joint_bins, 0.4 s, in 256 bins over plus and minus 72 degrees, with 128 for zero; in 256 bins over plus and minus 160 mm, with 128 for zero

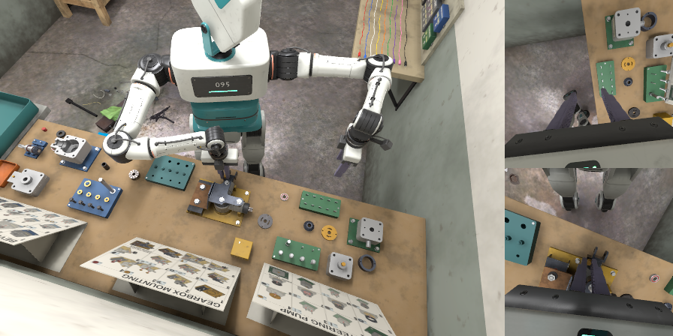R joints 82 21 -89 117 81 -89 -77, 339 -18 74, 2 6 -100, 13 99 6, 11. L joints 119 75 -104 106 101 -101 101, 400 400 213, -1 0 -100, 94 -34 -1, 60. Torso joints 392. Base. Camera 853 30 1090, -47 6 -88, 8 100 2

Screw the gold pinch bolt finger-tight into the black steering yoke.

123 128 133 128 124 123 212 0 128 128 128 128 128 128 128 119 128 128 128 128
